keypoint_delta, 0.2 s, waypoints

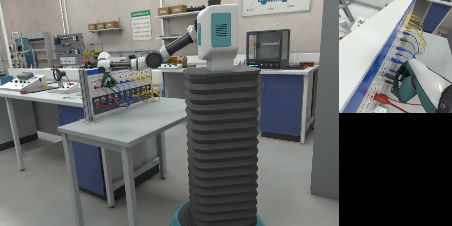R -436 275 1833, -46 88 8, 57 23 79, 0, tips 17 39 105, 19 58 106, 7 43 69, -10 40 61, -21 40 55. Base. Camera 1256, -1 25 97, 100 6 0

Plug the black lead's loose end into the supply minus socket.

R492498506498500495503502502t503514492i503486493m499500498r500500498l500500498 B500500500
